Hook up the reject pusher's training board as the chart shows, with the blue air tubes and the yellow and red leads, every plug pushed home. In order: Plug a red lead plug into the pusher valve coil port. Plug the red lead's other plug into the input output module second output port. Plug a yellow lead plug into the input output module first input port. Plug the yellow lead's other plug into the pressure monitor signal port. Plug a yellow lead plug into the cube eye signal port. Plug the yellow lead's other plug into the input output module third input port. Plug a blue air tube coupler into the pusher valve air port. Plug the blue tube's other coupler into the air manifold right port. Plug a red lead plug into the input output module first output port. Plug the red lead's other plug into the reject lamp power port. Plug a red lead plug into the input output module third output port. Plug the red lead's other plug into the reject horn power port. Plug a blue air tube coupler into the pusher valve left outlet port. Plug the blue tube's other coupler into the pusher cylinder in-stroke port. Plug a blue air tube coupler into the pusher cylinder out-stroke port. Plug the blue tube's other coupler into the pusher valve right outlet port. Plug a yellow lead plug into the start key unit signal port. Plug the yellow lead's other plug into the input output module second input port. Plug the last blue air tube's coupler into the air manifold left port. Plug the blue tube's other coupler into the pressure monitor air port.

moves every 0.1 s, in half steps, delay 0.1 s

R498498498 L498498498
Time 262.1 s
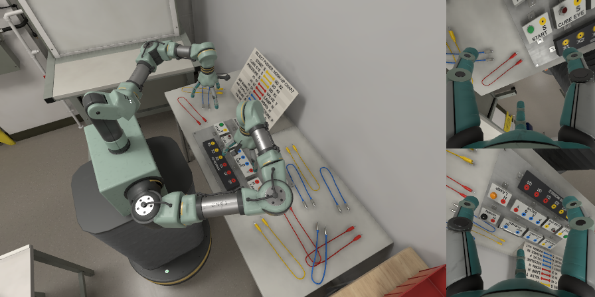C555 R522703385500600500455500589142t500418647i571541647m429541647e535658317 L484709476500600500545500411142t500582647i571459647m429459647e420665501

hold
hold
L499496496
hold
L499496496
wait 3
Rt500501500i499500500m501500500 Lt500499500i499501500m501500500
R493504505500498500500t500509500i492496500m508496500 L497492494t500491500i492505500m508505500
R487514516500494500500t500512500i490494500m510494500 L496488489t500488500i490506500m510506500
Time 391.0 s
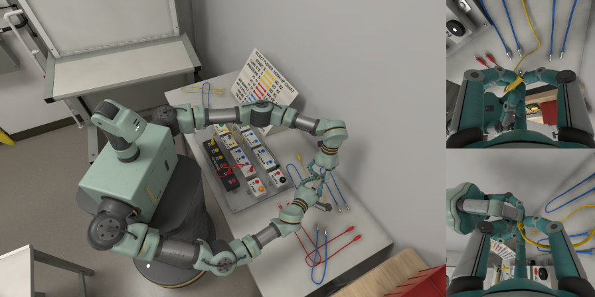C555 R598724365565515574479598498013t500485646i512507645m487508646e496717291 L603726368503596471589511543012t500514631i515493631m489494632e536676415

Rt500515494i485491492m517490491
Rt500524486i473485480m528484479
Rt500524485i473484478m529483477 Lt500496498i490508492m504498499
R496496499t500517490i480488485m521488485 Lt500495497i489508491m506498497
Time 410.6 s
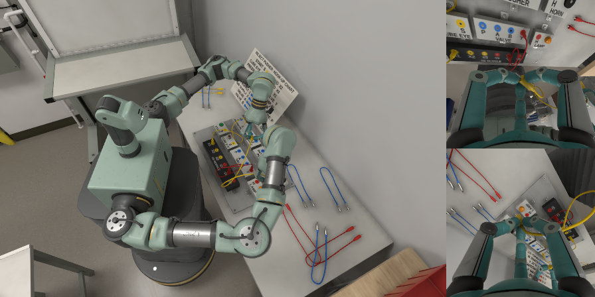C555 R541699358500600500430500572006t500490647i510506647m490506647e516658291 L529706410486592463593499464010t500516632i510495631m490494631e495670480

B498506583
B498507584
B498506583
B498506581
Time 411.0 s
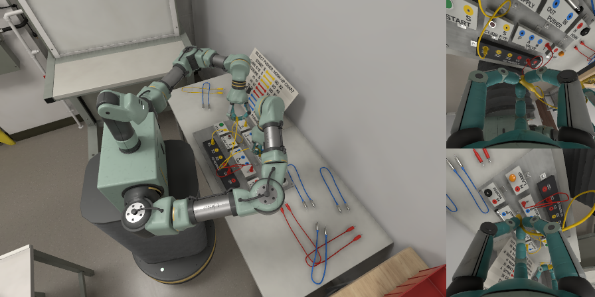C555 R537699389500600500415500553006t500490647i510506647m490506647e529658318 L513706437495592461599499487010t500516632i510495631m490494631e464670496

B498506578
L499496494502500500500 B499506574
B499505567
L499498496 B499505560
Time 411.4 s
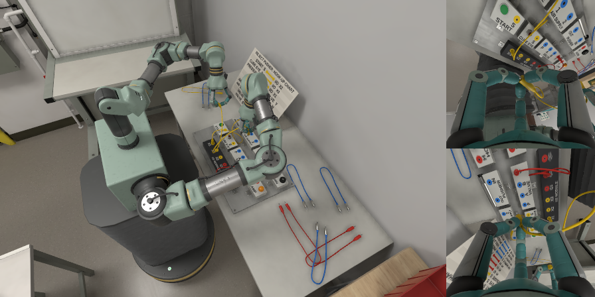C555 R526698416500600500406500533006t500490647i510506647m490506647e534658346 L493706457504592461600499509010t500516632i510495631m490494631e431670505

B499504551
B499503541
B499502531
B500502520
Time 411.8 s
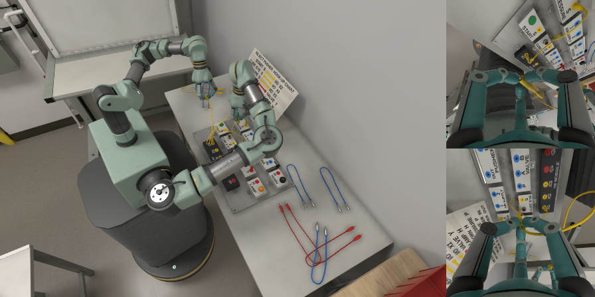C555 R517699432500600500402500520006t500490647i510506647m490506647e535658365 L478706468509592463597499523010t500516632i510495631m490494631e409670507

B500501509
hold
hold
hold
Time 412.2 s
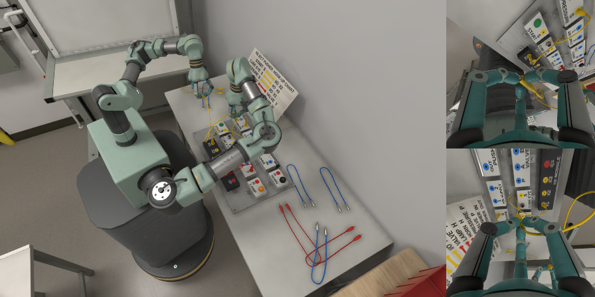C555 R515699435500600500402500517006t500490647i510506647m490506647e534658369 L476706470510592463597499525010t500516632i510495631m490494631e403670507

hold
hold
hold
hold
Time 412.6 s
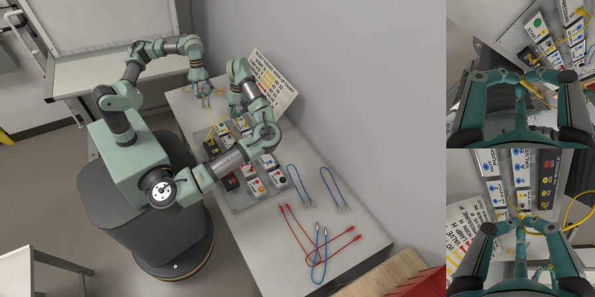C555 R515699435500600500402500517006t500490647i510506647m490506647e534658369 L476706470510592463597499525010t500516632i510495631m490494631e403670507

hold
R499510496 L499502496
R499526496 L499510496
R497558496 L497524496
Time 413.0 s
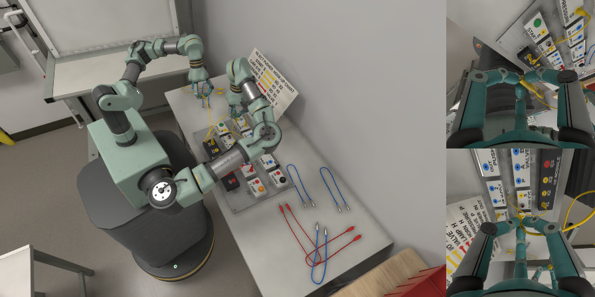C555 R515699435500600500402500518006t500490647i510506647m490506647e534658369 L476706470510592463597499525010t500516632i510495631m490494631e403670507

R498584498 L497536496
R497614496 L497550496
R498630498 L497556496
R497630496 L498556498
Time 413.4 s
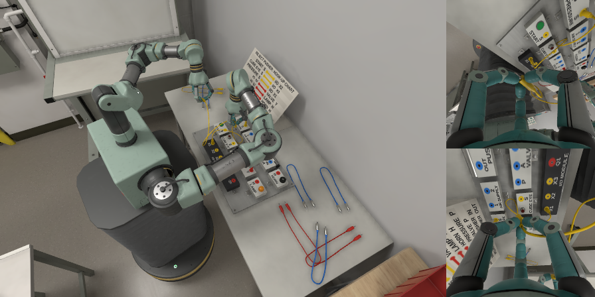C555 R515714435500600500402500518006t500490647i510506647m490506647e536667369 L476713470510592463597499525010t500516632i510495631m490494631e403673507

R497616496 L498548498
R497590496 L497534496
R497566496 L497518496
R499540496
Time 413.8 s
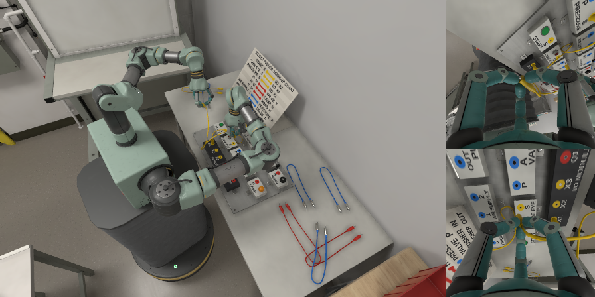C555 R515733435500600500402500517006t500490647i510506647m490506647e537681369 L475721470510592463597499525010t500516632i510495631m490494631e401677507

R499520496
hold
hold
hold
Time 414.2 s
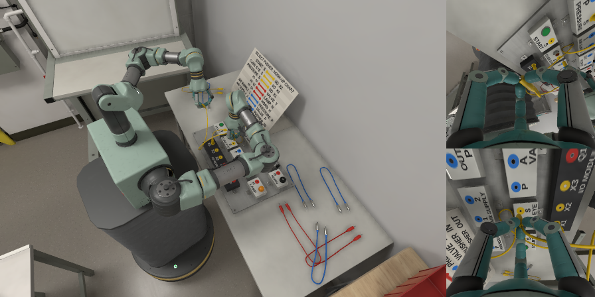C555 R515737435500600500402500517006t500490647i510506647m490506647e537685368 L475722470510592463597499525010t500516632i510495631m490494631e401678507

R500500498495500507500
R502504500492500514500
R502510500489500518500
R502512500491500518500
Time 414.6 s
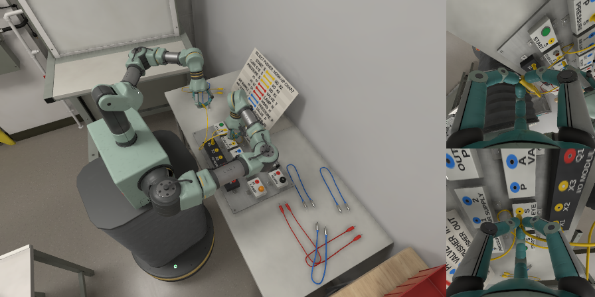C555 R515738435496600497402497518006t500490647i510506647m490506647e536685369 L475722470510592463597499525010t500516632i510495631m490494631e401678507

R500514500492500512500
R500514498
R498512500
R498510500
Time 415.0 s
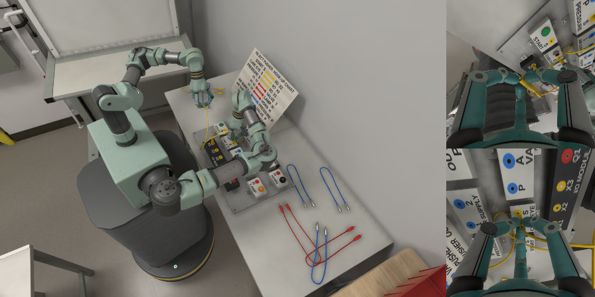C555 R515740435489599492402491518006t500490647i510506647m490506647e535687370 L475722470510592463597499525010t500516632i510495631m490494631e401678507

R498508500
R500506498
R500506498
R499508496
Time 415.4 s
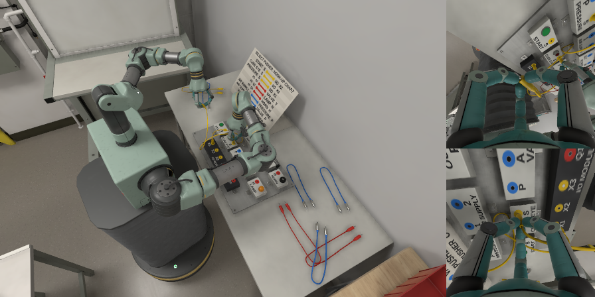C555 R515742435490599492402491518006t500490647i510506647m490506647e535688371 L475721470510592463597499525010t500516632i510495631m490494631e401678507

hold
hold
hold
R501506496e498514498
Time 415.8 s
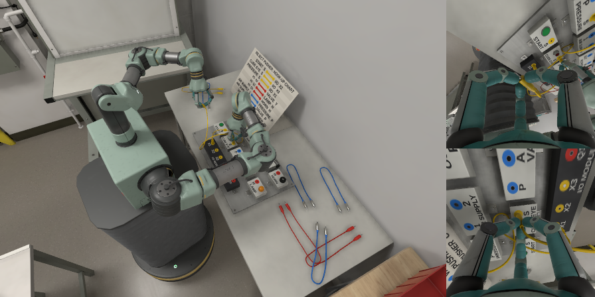C555 R515742435490599493402491518006t500491646i510506647m491506647e535688371 L475721470510592463597499525010t500516632i510495631m490494631e401678507

R501508496
R499510496
R499508496
R497508496
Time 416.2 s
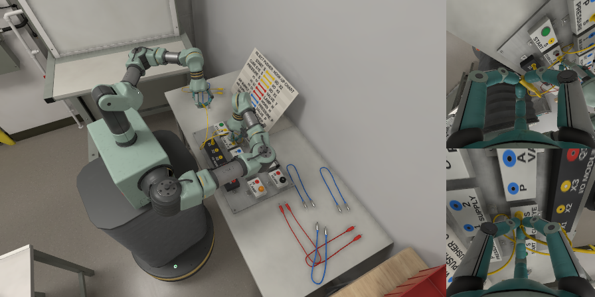C555 R515743435490599493402491518006t500491646i510506647m491506647e535690371 L475722470510592463597499525010t500516632i510495631m490494631e401678507

hold
R499506496
hold
hold
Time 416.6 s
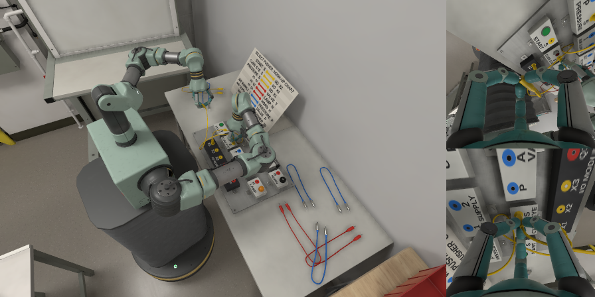C555 R515744435490599493402491518006t500491646i510506647m491506647e535690371 L475721470510592463597499525010t500516632i510495631m490494631e401678507

R499500496
R499498496
Ri500499500m500499500
R499498496t500499500i501500500m499500500
Rt500498500i502501500m498501500
Rt500496500i503502500m497502500
Rt500495500i504503500m496502500
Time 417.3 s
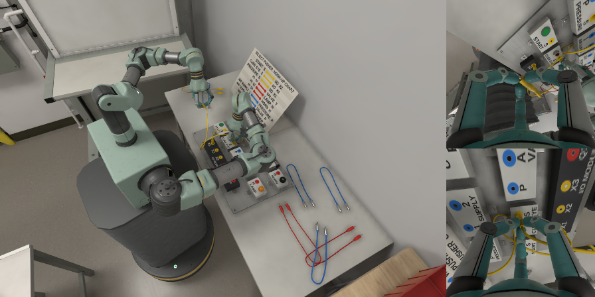C555 R515743435490599492402491518008t500490646i511507647m490507647e535690371 L475722470510592463597499525010t500516632i510495631m490494631e401678507

Ri503502500m497502500
Rm498501500
R497498496502500500500t500499500i500499500m499500500
R497502496505500495500i500499500
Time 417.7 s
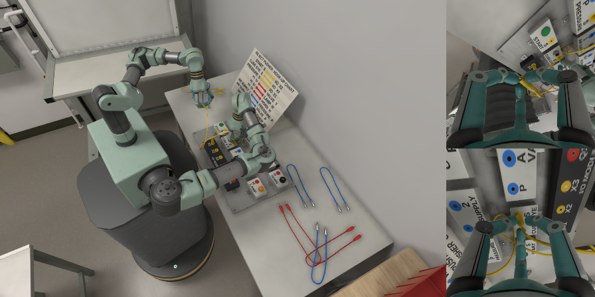C555 R515744435490599492402491518016t500485646i514509647m486509647e535690371 L475721470510592463597499525010t500516632i510495631m490494631e401678507

R497506496509500490500
R497508494509500484500
R497510494511500484500
R495506497510500486500
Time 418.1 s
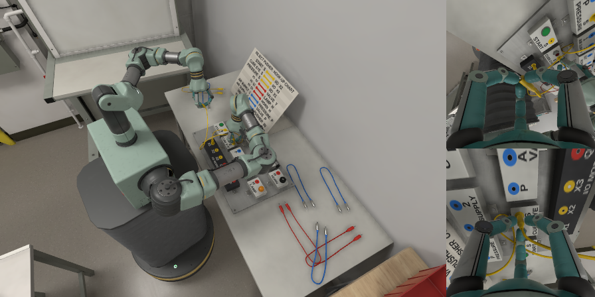C555 R515745435494600496402495518017t500484646i514508647m486509647e535691369 L475721470510592463597499525010t500516632i510495631m490494631e401678507

R497504496
hold
hold
hold
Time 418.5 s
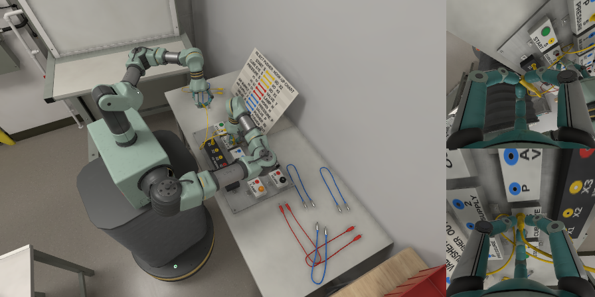C555 R515746435500600500402500518017t500484646i514508647m486509647e536692368 L475721470510592463597499525010t500516632i510495631m490494631e401678507

Rt500504501i496498500m504497500
Rt500503499i494497498m505497498
Rt500512494i483490490m516490490
Rt500503499i496498498m504498498
R500496498t500509496i490494494m511494494
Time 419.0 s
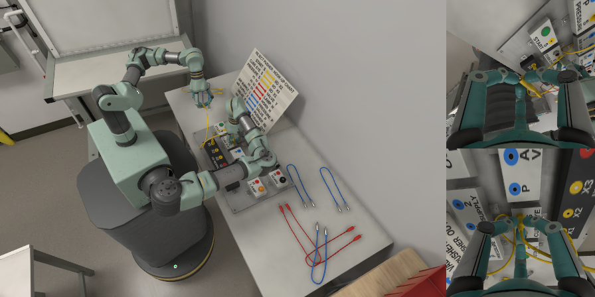C555 R515746435500600500402500518009t500488646i510506646m489506646e536692368 L475722470510592463597499525010t500516632i510495631m490494631e401678507

Rt500517491i480489487m520489487
Rt500523486i473485479m527485479
Rt500521488i475485481m525485481
Rt500519488i476486482m524486482
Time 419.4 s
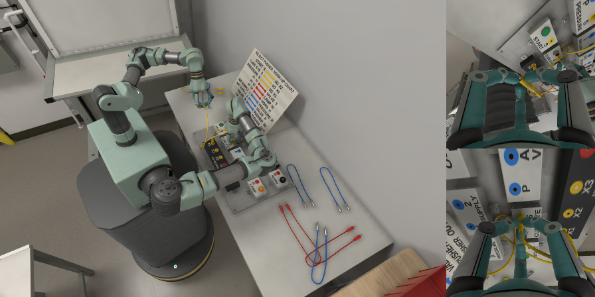C555 R515746435500600500402500518007t500489646i510506646m490506645e536692368 L475722470510592463597499525010t500516632i510495631m490494631e401678507

Rt500518490i477487484m523486484
Rt500517490i478487485m522487485
Rt500516490i479487485m521487485
Rt500516491i480488486m520488486
Rt500515491
Rt500515492i481489487m519489487
R500502498
R500508498
R499512496t500514492i482489488m518489488
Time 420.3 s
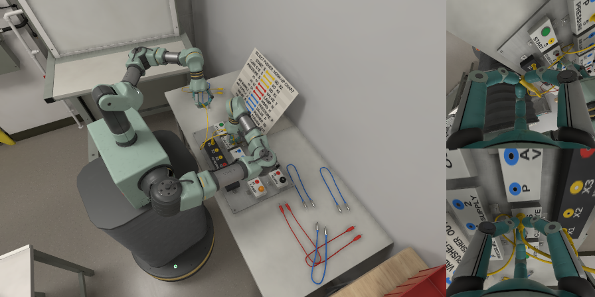C555 R515746435500600500402500518007t500489646i510506646m490506646e536692368 L475721470510592463597499525010t500516632i510495631m490494631e401678507

R499518496
R499522496
R499524496
R499522496t500515492i481489487m519488487
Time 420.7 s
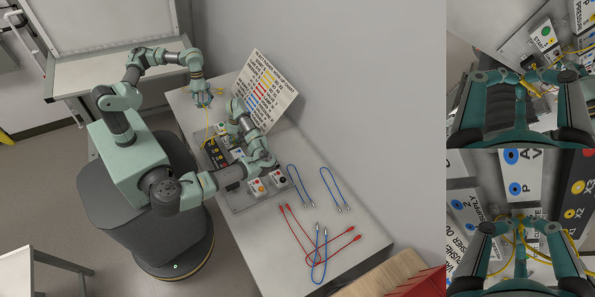C555 R515747435500600501402500518007t500489646i510506645m490506646e536693368 L475721470510592463597499525010t500516632i510495631m490494631e401678507

Rt500516491i479488486m521488486
Rt500517490i479488485m521488485
hold
Ri478488485m521487485
Rt500518490i477487484m522487484
R499510496t500519489i476486483m523486483
R499502496
R499498496t500510495i487493493m512492493
Rt500499500i499500500m501500500
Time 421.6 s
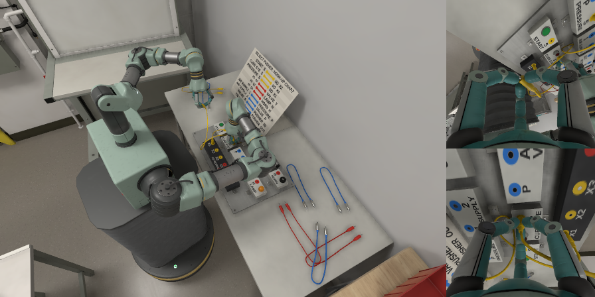C555 R515748435500600500402500518006t500489645i510506645m490506645e535694368 L475722470510592463597499525010t500516632i510495631m490494631e401678507

R499498496t500499500i501501500m499501500
Rt500498500i502501500m498501500
Rt500497499i503502499m497502499
Rt500492500i506504500m493504500
Rt500492501i507504501
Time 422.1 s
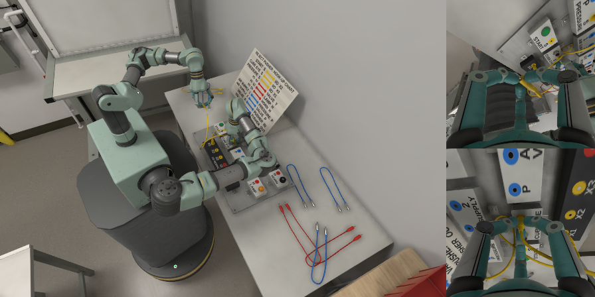C555 R515748435500600500402500518013t500486646i512507646m488507646e536693368 L475722470510592463597499525010t500516632i510495631m490494631e401678507

Ri505503501m495503501
hold
Rt500499500
hold
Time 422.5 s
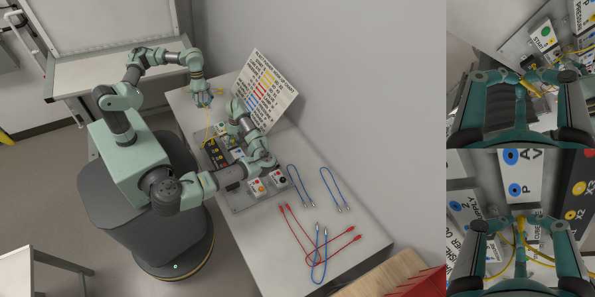C555 R515748435500600500402500518028t500478646i519511646m481511646e536693368 L475721470510592463597499525010t500516632i510495631m490494631e401678507

R500496498
R498486498
R498472498
R498448498
R499424496
R498396498
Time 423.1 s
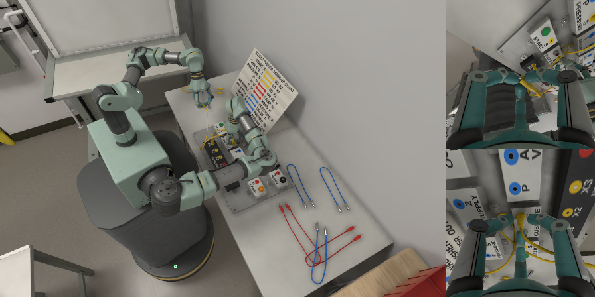C555 R515744435500600500402500518028t500478646i519511646m481511646e536691368 L475722470510592463597499525010t500516632i510495631m490494631e401678507

R494370499
R487362504507486503500
R477372510515466506500
R472398513528442507500e508464485
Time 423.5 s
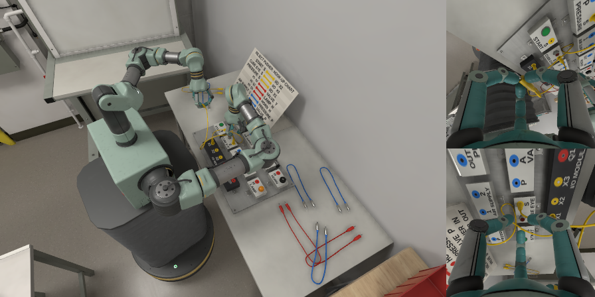C555 R514726436500600501401500516028t500478646i519511646m481511646e537678369 L475722470510592463597499525010t500516632i510495631m490494631e401678507

R470422513536428508500e512494476
R470442513542420507500
R470452513547416502500
R470460513550416498500
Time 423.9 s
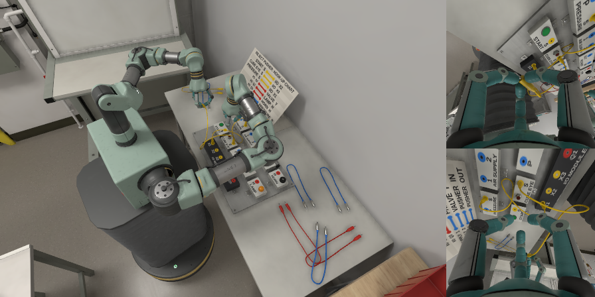C555 R509711439492598517402496479028t500478646i519511646m481511646e538673366 L475721470510592463597499525010t500516632i510495631m490494631e401678507

R472466513553416491500
R472470513555420487500
R472474513558422482500
R469476511559424480500
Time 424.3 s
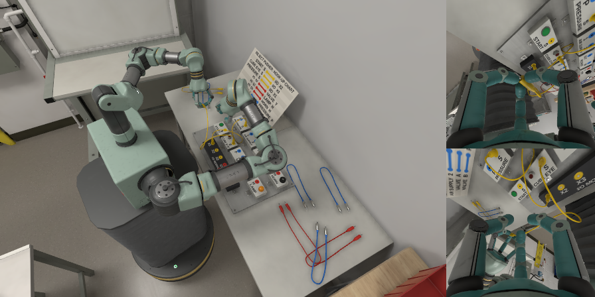C555 R504705442482590539423512437028t500478646i519511646m481511646e541678360 L475722470510592463597499525010t500516632i510495631m490494631e401678507

R470478513561426475500
R470480513564430471500
R470484513565434467500
R470486513569438462500
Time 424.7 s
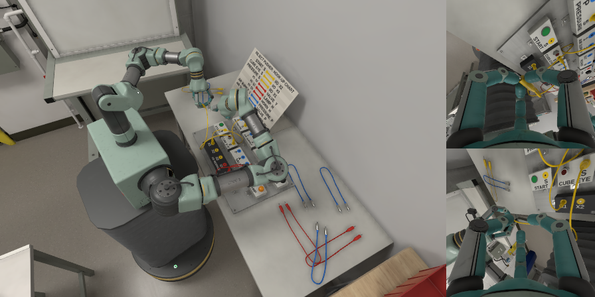C555 R499701446472577558459545421028t500478646i519511646m481511646e542686354 L475721470510592463597499525010t500516632i510495631m490494631e401678507

R468488516570442458500e494574475
R467492518572446455500
R467496518573452453500
R463502521573456451500
